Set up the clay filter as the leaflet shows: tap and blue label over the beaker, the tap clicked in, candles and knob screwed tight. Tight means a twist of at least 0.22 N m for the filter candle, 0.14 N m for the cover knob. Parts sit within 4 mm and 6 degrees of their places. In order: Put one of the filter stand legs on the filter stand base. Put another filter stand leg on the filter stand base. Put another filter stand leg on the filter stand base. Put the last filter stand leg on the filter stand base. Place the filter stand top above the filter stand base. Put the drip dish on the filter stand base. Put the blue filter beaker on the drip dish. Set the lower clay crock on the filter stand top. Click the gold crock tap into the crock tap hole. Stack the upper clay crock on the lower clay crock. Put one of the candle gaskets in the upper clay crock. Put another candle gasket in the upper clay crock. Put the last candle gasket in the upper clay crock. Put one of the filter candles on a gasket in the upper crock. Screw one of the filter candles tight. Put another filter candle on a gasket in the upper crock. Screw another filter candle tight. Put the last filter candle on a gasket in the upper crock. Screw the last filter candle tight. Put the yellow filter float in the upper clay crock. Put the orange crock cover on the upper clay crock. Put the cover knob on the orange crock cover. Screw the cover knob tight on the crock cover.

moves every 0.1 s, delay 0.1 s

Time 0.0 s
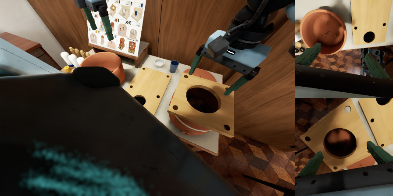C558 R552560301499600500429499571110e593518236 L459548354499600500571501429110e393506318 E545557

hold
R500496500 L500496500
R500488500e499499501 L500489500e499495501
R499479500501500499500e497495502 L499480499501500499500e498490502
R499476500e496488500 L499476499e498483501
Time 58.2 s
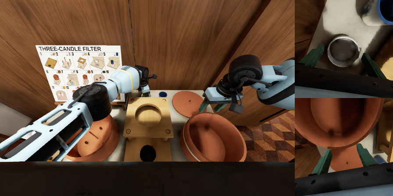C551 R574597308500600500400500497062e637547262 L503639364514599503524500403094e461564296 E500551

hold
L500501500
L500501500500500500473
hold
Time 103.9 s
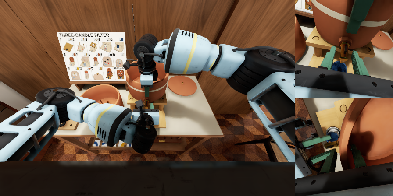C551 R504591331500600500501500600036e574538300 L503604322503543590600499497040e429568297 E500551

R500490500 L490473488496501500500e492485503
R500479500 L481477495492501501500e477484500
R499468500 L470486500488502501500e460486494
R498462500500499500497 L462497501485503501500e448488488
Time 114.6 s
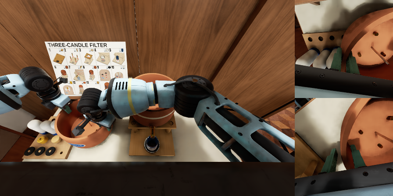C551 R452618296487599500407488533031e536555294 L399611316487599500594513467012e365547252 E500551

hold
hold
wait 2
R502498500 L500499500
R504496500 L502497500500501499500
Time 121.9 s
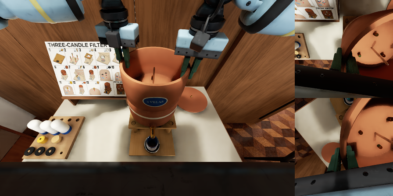C551 R537555315499600501403499523029e607515285 L483554330499600501597501477025e417510291 E500551

hold
hold
hold
R500494500 L501495500
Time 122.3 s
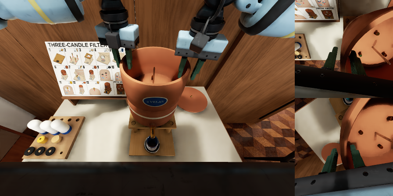C551 R537554315499600501403499524032e607515284 L483553329499600502597502476032e417510291 E500551

R500484500e498490497 L501486501
R500473499e495484496 L499476500500501500518
R499463499e494482495 L495470498
R499459500499501501479e491482496 L487475494500504500500
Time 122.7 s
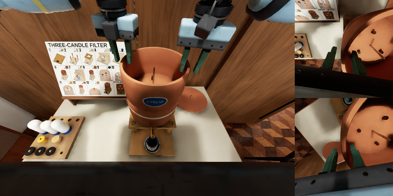C551 R537546315499600501403498524032e606511283 L482546330498600502597502475044e418508291 E500551

R500461500498503501500e490482496 L476486490500508500500
R500470501495505501500e491481494 L466500486501511500500
R501482501491508503500e493486496 L460512483501513499500
R501492502489510504500 L459521482501514499500
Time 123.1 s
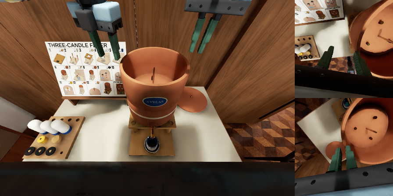C551 R537531315496600496404498529011e602503281 L470542325499600503593502463050e409506286 E500551

R502498503487511505500 L461526483501514500500
R502501503487512505500 L462529483500513500500e460521479
R502501503487512506500 L462529483500513499500e462519475
R501500502488512507500 L462529482500513499500
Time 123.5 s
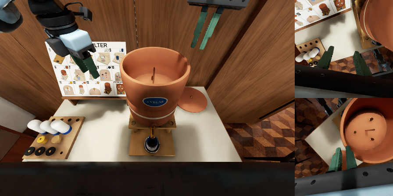C551 R538530316486597478411498546011e601504282 L453554317501600504583501444050e389515278 E500551

R501500502488512507500 L462528482500513500500
R501501503488512508500 L462529483501512500500
R501500504489512508500 L462529484501512499500
R500500504489512509500 L462529483500513499500
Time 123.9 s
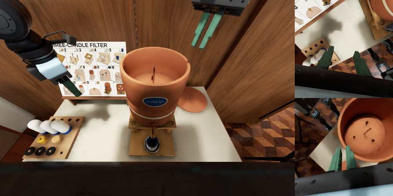C551 R538530318470588464422498562011e603508284 L436567309503600505570501429050e374525265 E500551

R500500504489512510500 L462529482500513500500
R500500505490512510500e512510497 L462529483501513500500
R500500505491512510500 L462529483501513499500
R500501505491512511500 L462529483500513499500
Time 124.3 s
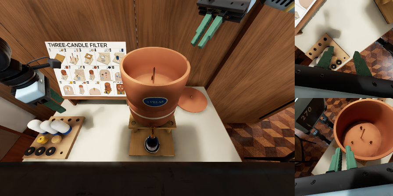C551 R538530320448575458436499577011e609515283 L417582301506600505552501415050e361537242 E500551

R500501505491512511500 L462529483500513500500
R501500506492512512500 L462528483500513500500
R501500506493512512500 L462529483501513500500
R501501506493512512500 L462529483501512499500
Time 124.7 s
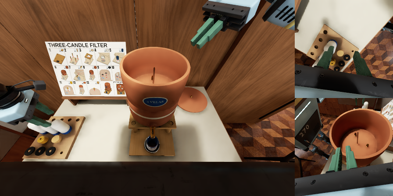C551 R539530322431560461450499587011e615520282 L402594294508600503536500407050e358542228 E500551

R500500507494512513500 L462529482500512499500
R500500508495512514500e510511495 L461529483500513500500e501508469
R501501508495512514500e516519490 L461529483500513500500e501507473
R502500507495512514500 L462529483500513500500e502503477
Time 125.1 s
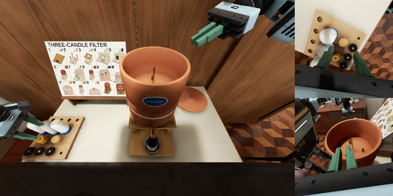C551 R539530326412539472469499595011e624529276 L382608285510599501515500401050e358545210 E500551

R502499507496512514500 L462528483501513499500e502501481
R502502508497512514500 L462530482500513499500e502502485
R502500508498512514500 L462528483500513500500e501503490
R502505507498511513500 L467525485500511500500
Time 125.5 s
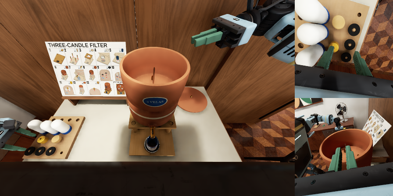C551 R540530329403520485485499599011e629535272 L368620278512599500498500400050e358546204 E500551

R502512506499509511500 L474520488500509500500
R502518505499507507500 L483513492500506500500
R501521503500504504500 L493505497
R500518500500501502500
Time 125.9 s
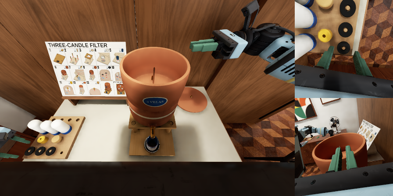C551 R541536332400506498498500600011e634543267 L358627274513599498486500401050e359546203 E500551

R501509500 L500500500
hold
R500500500
hold
L500504501
